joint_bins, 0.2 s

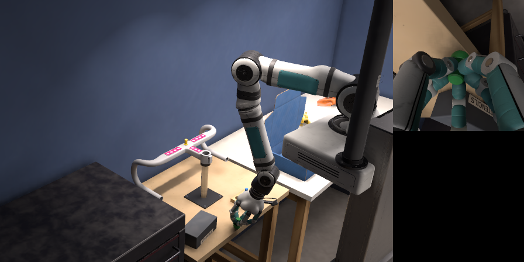R joints -25 79 121 0 -42 -72, 368 143 38, 33 15 -93, -14 98 11, 14, tips 0 -14 146, 12 -4 144, 8 11 146, -10 15 146, -18 -6 145. Torso joints 970. Base. Camera -636 1321 1251, 65 -60 -47, -66 -75 4

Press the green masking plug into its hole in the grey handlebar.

128 128 128 128 128 128 0 128 128 128 128 128 128 128 128 128 128 128 128 128 128 128 128 128 128 128
